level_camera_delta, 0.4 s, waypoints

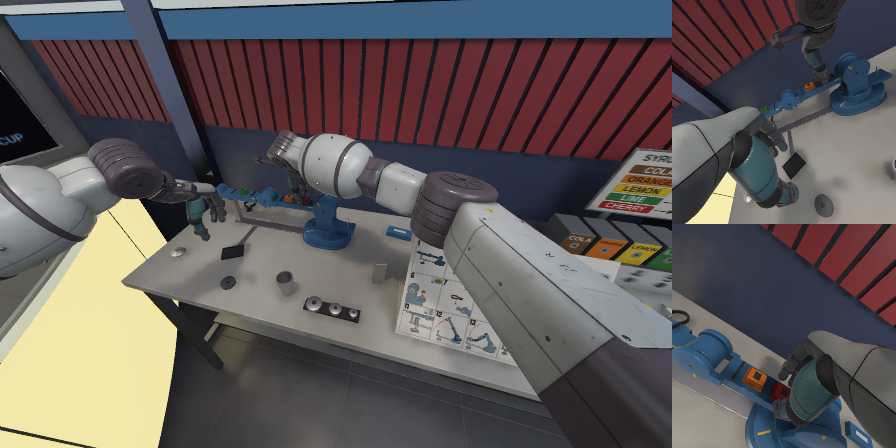R -128 456 726, 0 100 -1, 27 1 96, 32, tips 21 32 153, 30 85 155, 6 83 154. L -350 401 490, 0 100 -1, -5 -1 -100, 58, tips 21 -19 154, 30 -97 155, 5 -97 155. Base. Head 3 39. Camera 1480, 0 63 78, 100 0 0

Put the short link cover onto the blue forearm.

R503488498500500500499t500500500i499498500m500500500 L519502504501501500501t500500500i500500500m500500500 B500500500
